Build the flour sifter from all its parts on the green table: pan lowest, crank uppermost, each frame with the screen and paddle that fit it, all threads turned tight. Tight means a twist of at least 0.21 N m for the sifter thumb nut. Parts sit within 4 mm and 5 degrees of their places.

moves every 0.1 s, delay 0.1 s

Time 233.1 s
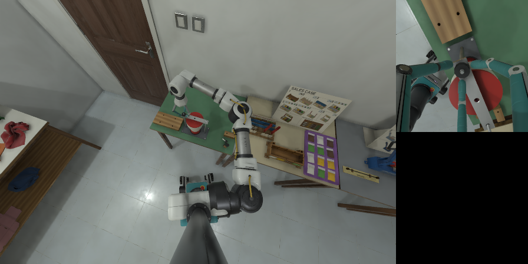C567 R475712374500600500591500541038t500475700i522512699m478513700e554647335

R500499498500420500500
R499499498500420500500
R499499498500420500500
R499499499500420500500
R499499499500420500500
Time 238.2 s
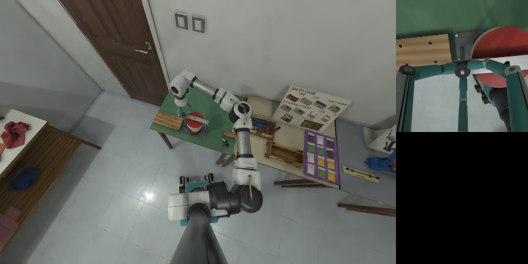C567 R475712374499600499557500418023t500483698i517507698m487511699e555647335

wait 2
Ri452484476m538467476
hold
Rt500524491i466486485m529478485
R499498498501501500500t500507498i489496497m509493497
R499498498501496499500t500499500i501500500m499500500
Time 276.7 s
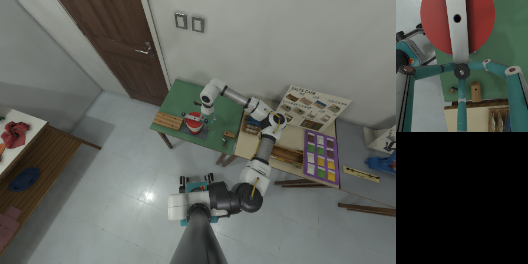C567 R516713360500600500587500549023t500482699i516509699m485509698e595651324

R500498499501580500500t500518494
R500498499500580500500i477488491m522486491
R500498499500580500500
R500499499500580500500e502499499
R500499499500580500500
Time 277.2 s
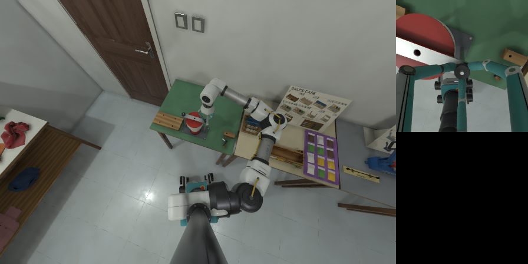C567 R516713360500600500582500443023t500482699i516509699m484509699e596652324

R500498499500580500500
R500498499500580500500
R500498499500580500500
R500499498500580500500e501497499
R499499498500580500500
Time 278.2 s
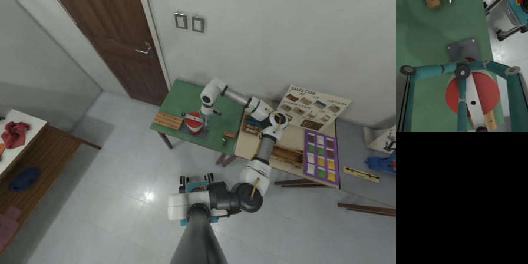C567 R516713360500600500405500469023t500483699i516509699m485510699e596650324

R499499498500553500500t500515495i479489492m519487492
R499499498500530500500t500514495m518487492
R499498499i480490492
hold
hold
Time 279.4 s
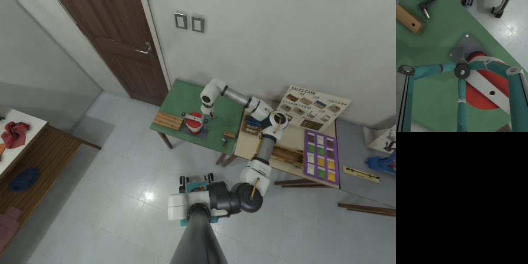C567 R516712360500600500400500505028t500480699i518511699m482510699e596650324

R499499499500422499500t500497500i502501500m498502500
R499499498500421500500i502501500m498502500
R499499498500420500500t500498500i502501500
R499499498500420500500t500498500m498501500
R499499499500420500500t500498501m499500501e502501499
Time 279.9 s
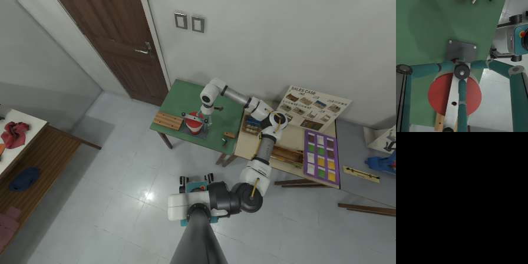C567 R516712360500600500448500414035t500476699i521513699m479512699e596650324

R499499499500420500500m499500501
R499498499500420500500
R499498499501420500500
R499499499501420500500
R499499499500420500500
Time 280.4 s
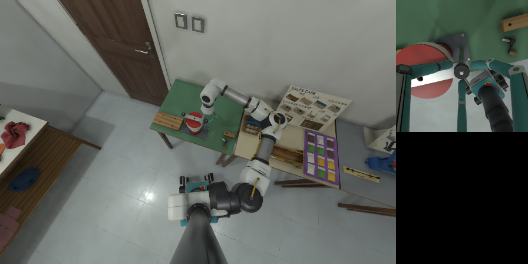C567 R516712360500600500554500416038t500474700i521513699m478513700e596651324

R499499499500420500500e502501499
R499499499500420500500
R499499499500420500500
R499499498500420500500
R499499499500420500500
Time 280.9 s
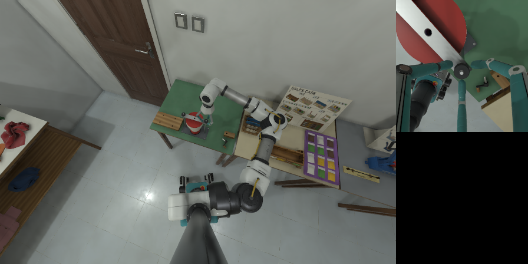C567 R516712360500600500599500512038t500474700i521513699m478513700e596651324

R499499499500420500500
R499498499501420500500e501498499
R499498499501420500500
R499498499500420500500
R499499498500420499500
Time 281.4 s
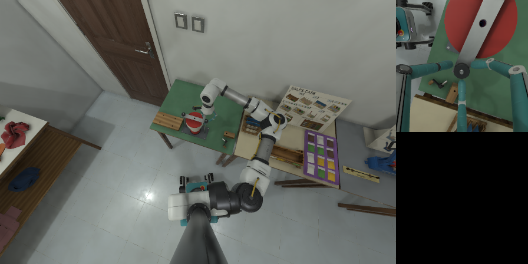C567 R515712360500600500533500594038t500474700i521513699m478513700e596652324

R499499499500420499500
R499499499500420500500
R499499499500433500500
R499499499500457500500
hold
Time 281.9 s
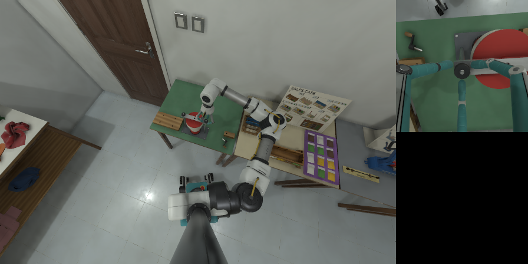C567 R515712360500600500434500575038t500474700i521513699m478513700e596652324

hold
hold
hold
R500500499t500503500i499499501m503498500
Rt500506500i497498501m505497500
R500500499500502500500i496497500
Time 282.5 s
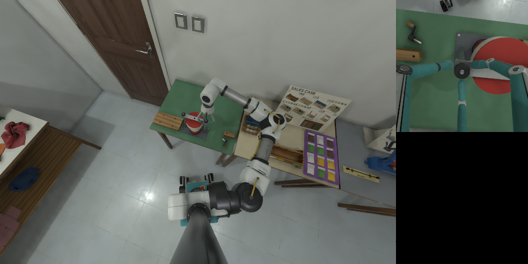C567 R515713360500600500427500568036t500475700i521513699m479512700e596653324

R499499498500508500500t500506500i495497500m505497500
R499499498500529500500t500504499i495497499m504497499
R499499498500551500500t500513496i484490494m516491494e502498499
R499499499500569500500t500520492i474485488m525485488
R499499499500576500500t500518493i475487489m524485489
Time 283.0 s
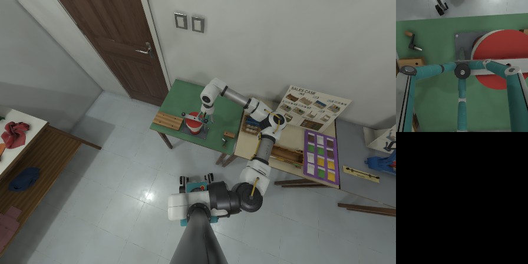C567 R516713360500600500446500584025t500482699i517510700m484510700e596653324

R499498499500579500500i476488490m522485491
R499498499500580500500t500521492i471485487m526483488
R499498499500580500500t500523491i469484486m528482486
R499498499500580500500m529482486
R500498500501580500500t500524491i468484486e501496499
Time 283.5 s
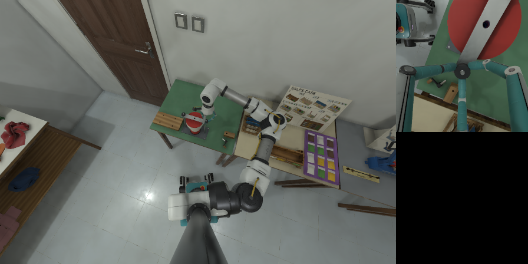C567 R516713360500600500549500587023t500483698i517509699m485509699e596652324

R500498500501580500500i467483485m530481485
R500498500500580500500t500525491m531481485
R500499499500580500500
R500498499500580500500
R500498499500580500500
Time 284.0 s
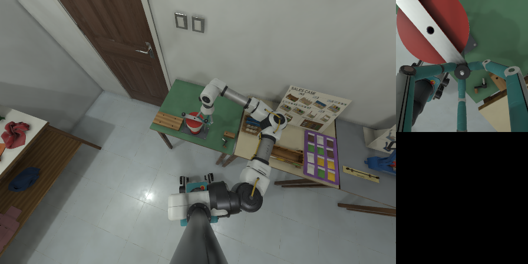C567 R516713360500600500600500495023t500483698i516509699m485509699e596652324

R500498499500580500500t500524491i469484485m530482485
R501498499500580500500e502498499
R501498499500580500500
R500498499500580500500i469483485m532482485
R500498498500580500500
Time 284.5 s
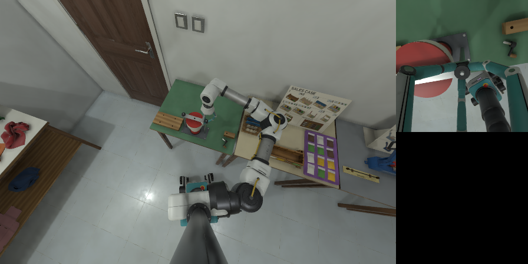C567 R516713360500600500540500408023t500483698i515510699m484508699e596651324

R500498498500580500500t500525491i469481485m534481484
R500498498500580500500
R500498498500580500500m533482485e501496499
R500498498500580500500
R500498498500580500500
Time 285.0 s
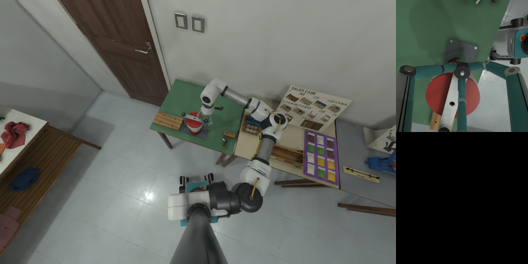C567 R516713360500600500435500424023t500483698i515509699m484509699e596651323

R499498498500578500500
R499498499500573500500t500523491i469483486m531481485
R499498499500552500500
R499498499500530500500
hold
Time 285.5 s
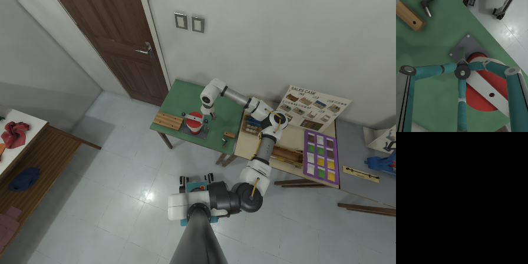C567 R516713360500600500401500516023t500483698i516510699m484509699e596651324

Ri468482485m532481484
hold
hold
Rt500512496i483491494m517490494
R499497499500495500500t500501500i500500501m500500501
R499497499500475500500t500499500i501500500m499500500
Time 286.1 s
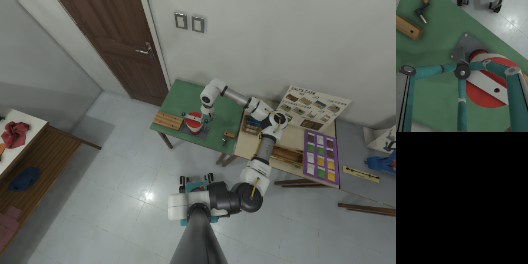C567 R516713360500600500403500526024t500483698i516510699m484509699e596651324

R499497499500451500500t500499500i501501500m499501500
R499498499500432500500t500499499i501500499m499501499
R499499498500424499500t500498499i502500499m499502499
R499499498500421499500t500497500i503501500m498502500e502499499
R499499498500420499500i502501500
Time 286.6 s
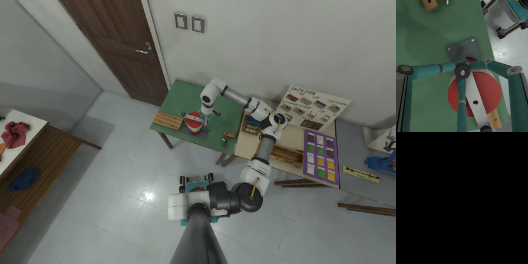C567 R516713360500600500411500454030t500479698i519511699m481511699e596651324

R499499499500420500500
R499499499500420500500t500499501i501501500m498501500
R499499499500420500500t500498501
R499499499500420500500i501500500
R499499499500420500500t500498500
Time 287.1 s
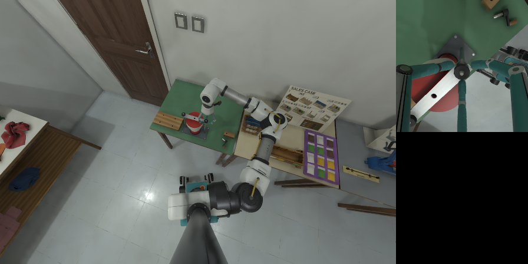C567 R516713360500600500502500400036t500476699i521513699m478513699e596651324

R499499499500420500500
R499499499501420500500e502500499
R499498499501420500500
R499498499501420500500
R499499499500420500500
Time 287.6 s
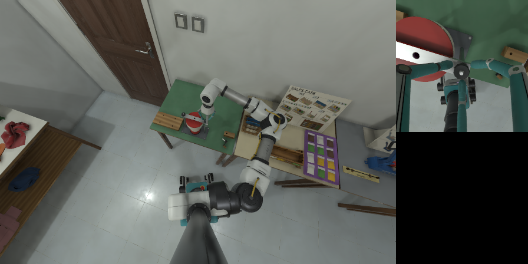C567 R516713360500600500591500458038t500475699i522512699m478513699e596651324

R499499499500420500500
R499499499500420499500
R499499499500420500500
R499499498500420500500e502499499
R499499499500420500500
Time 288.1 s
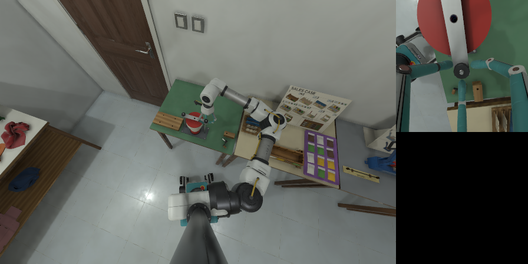C567 R516713360500600500578500563038t500475699i522512699m478513699e596652324

R500498499500420500500
R499498499500420500500
R499499499500420499500
R499499499500420499500
R499499499500424500500
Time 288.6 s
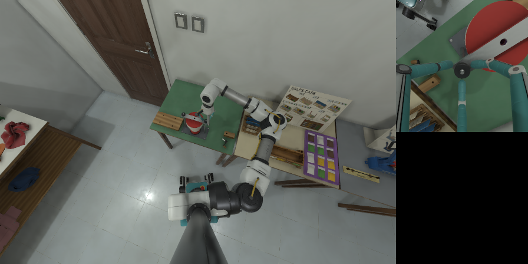C567 R516713360500600500478500597038t500475699i522512699m478513699e596652324

R499499498500445500500
R499499498500469500500
hold
R499499499
hold
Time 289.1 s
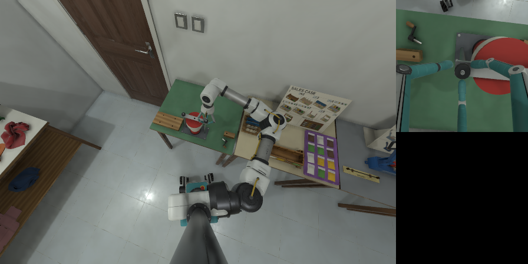C567 R516713360500600500427500568038t500475699i522512699m478513699e596653324

hold
Rt500504500i496498500m504498500
hold
R499500499500502500500t500504500i496498500m504497500
R499500499500508500500t500504500i496498500m504497500
R499499499500528500500t500504500i501500500m504498500
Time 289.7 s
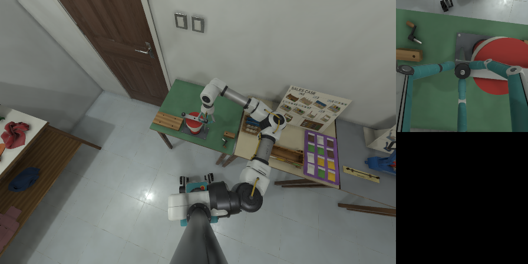C567 R516713360500600500427500568029t500479699i518511699m482511699e596653324

R499499499500551500500i496498499m504498499e502497499
R499499499500569500500t500513495i481490493m517489493
R499499499501577500500t500519493i472485489m524484489
R499499499501579500500i474487489m522485490
R499498499501579500500t500519493i473486489m524484489
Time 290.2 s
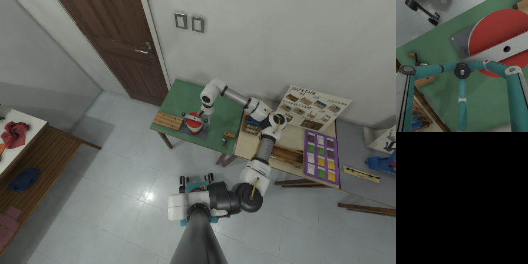C567 R516713360500600500484500599024t500482699i517509699m485509699e596652324

R499498499500580500500t500522492i470485487m527483487
R499498499500580500500t500524490i467483484m530481485
R499498500500580500500t500526490i466482484m532480484e502500499
R499498500500579500500
R500498500501573500500t500528489i463480482m535479482
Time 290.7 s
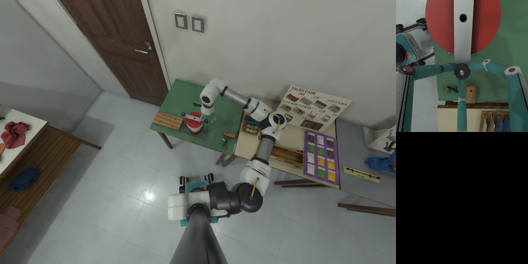C567 R516713360500600500581500558023t500482698i516509699m485509699e596652324

R500498499501565500500m536479481
R500498499501556500500
R500498499500550500500i465480482e501498499
R500498499500547500500
R500498499500546500500
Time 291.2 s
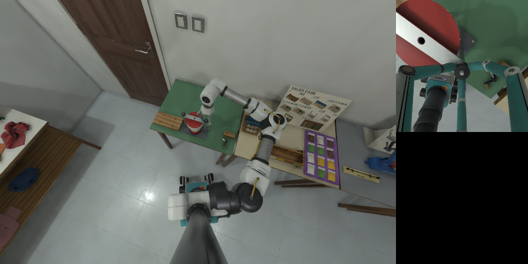C567 R516713360500600500596500473023t500482698i515509699m485508699e596652324

R500498499501545500500
R500498499500545500500
R500498499500545500500
R500498500500543500500
R499499499500496500500i462482482m534476482
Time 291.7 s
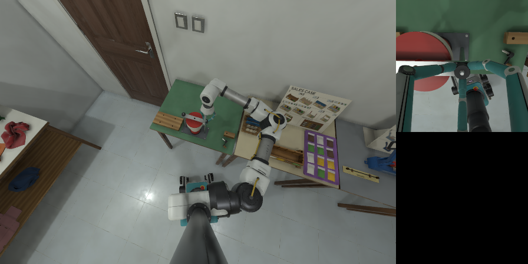C567 R516714360500600500562500421023t500482698i516508699m486510699e596652324

hold
Ri461484481m532474482
hold
Ri464480482m536478481
Rt500530487i461477479m540477478
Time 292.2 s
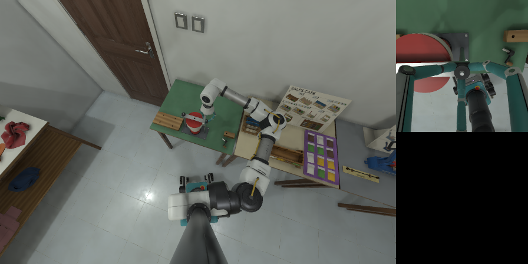C567 R516714360500600500564500423023t500483698i515510699m484508699e596652324

R499499498500503500500t500532486i459476477m542476476
R499498498500507500500t500530487i461477479m540477478
R499498498500510500500t500522492i470482486m530482486
R499498499500512500500
R499498499501512500500t500526490i465481483m533479483
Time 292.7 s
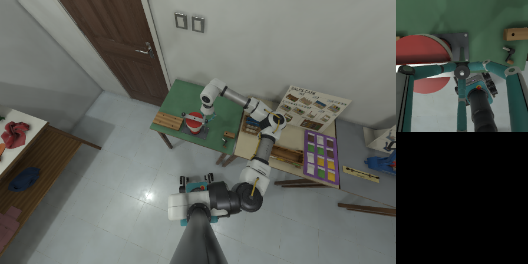C567 R515714360500600500560500420023t500482698i516509699m485509699e596653324

R499499499501512500500t500530488i460480480m537476480
R500499499501512500500t500533486i456478476m540473476
R500498499500512500500i455479476
R500498499500512500500m539471476
R500498499500512500500i454481476m538471477
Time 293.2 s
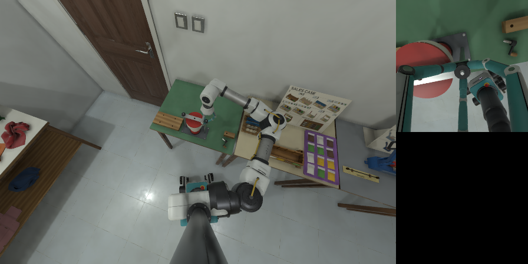C567 R515714360500600500546500411022t500483698i517507699m487510698e596653324

R500498499500510500500
R500498499500508500500m537470477
R500498499500506500500
R500498499500505500500i453482476m537469477
R500498499500504500500
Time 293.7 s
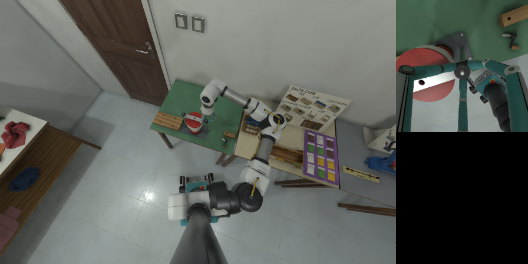C567 R515714360500600500535500406022t500482698i517507699m487510698e596653324

R499499499500500500500
hold
Ri452483475m537468476
hold
hold
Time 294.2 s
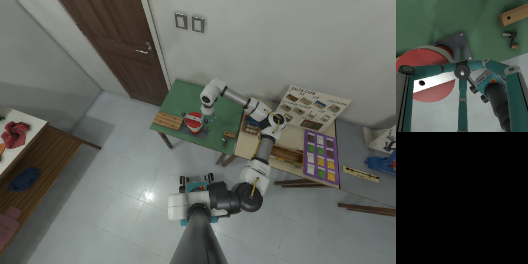C567 R515714360500600500534500406022t500483698i517507699m486510698e596653324

R499498499t500530488i458481479m536474480
Rt500514496i479493493m516486493
R499497499t500499500i500500501m500500501
Ri501501500m499500500
R500496499t500499500m499500500
R501494498t500499500i501501499m498500499
R506481493500502500500t500497499i502502499m497501499
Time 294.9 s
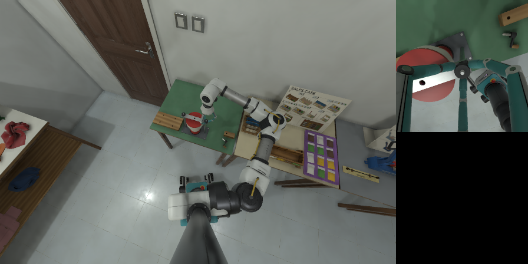C567 R515713360500600500534500406028t500480698i519509699m484512699e596653324

R515469486500504500500t500491500i506505500m491504500
R532469472500511500500t500490501m492503501
R548481460500519500500t500495502
R559502452500527499500i501502501
R561520450500531499500
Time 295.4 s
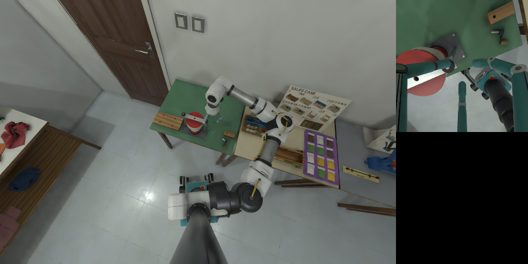C567 R524705354499600500525500403046t500469699i525513699m475515699e605650319

R558537453499532499500
R552550457499530500500
R546559461499528500500
R541565465499525500500
R534571471500519499500e530515454
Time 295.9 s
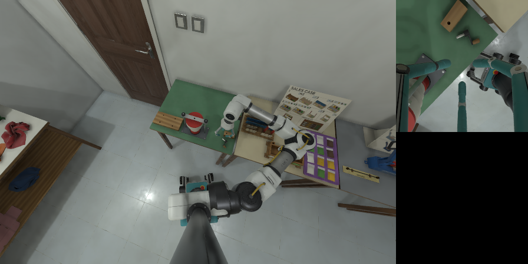C567 R546719336500600501482501402046t500470700i525515700m475515699e626656298

R526574477500513499500
R516566485500507500500
R508553492
R503535496500501500500
R500521498
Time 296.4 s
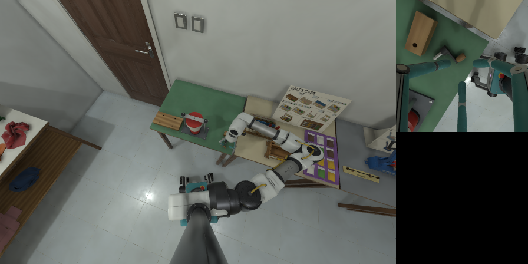C567 R557747327500600500464500407046t500470700i525515700m475515699e633662285

R499510499
hold
hold
hold
hold
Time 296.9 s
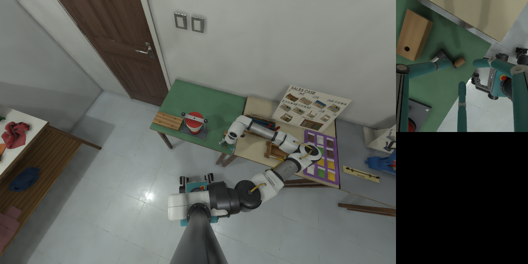C567 R557753327500600500464500407046t500470700i525515700m475515699e633664285

R499515500t500506500i495497500m504497500
R499530500
R500539500500499500500t500506500i495497500m504497500
R499536499t500502499i498499499
R500526499t500508498i490494497m510495497
R499516499t500501500i499499500m502499500
